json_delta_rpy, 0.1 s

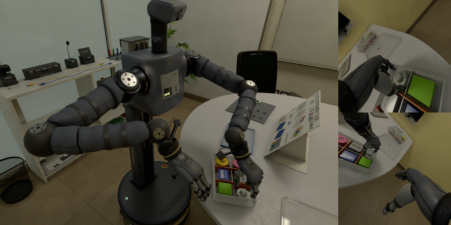R 440 -281 175, 0 0 -100, 97 26 0, 96, tips 15 -12 123, 21 106 124, 4 106 125, -13 107 122, -28 104 102. L 572 -68 53, 0 1 -100, -98 18 0, 33, tips 16 -14 124, 15 -79 126, 6 -44 67, -10 -42 59, -22 -40 54. Base. Camera 653 -647 705, -55 66 -52, 76 65 2

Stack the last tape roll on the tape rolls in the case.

{"left": {"position": {"x": -2.7, "y": 8.4, "z": 14.0}, "rotation": {"roll": 0.0, "pitch": 0.0, "yaw": 1.0}, "grip": 0.35, "middle": {"middle_x": 0.0, "middle_y": 0.1, "middle_z": 2.5}, "ring": {"ring_x": 0.0, "ring_y": 2.6, "ring_z": 1.7}, "little": {"little_x": -0.1, "little_y": -0.5, "little_z": 2.5}}}
